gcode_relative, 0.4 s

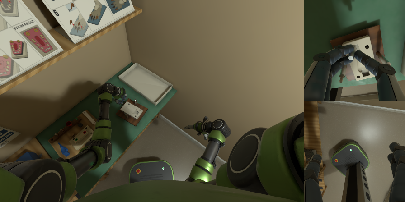R 326 -331 107, 6 -4 -100, -54 -84 0, 126, tips 0 -75 146, 12 74 147, -12 74 147. L 611 178 138, 8 6 -99, 52 -86 -1, 0, tips 0 8 145, 12 -9 147, -12 -9 147. Base. Camera 100 -6 970, 50 -5 -86, -9 -100 0

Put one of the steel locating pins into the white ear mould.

T1 G91 G1 X0.1 Y-0.6 Z-0.2
T2 G91 G1 X8.7 Y-23.1 Z-28.1 A0.2 B2.9 C-0.9 S0.0
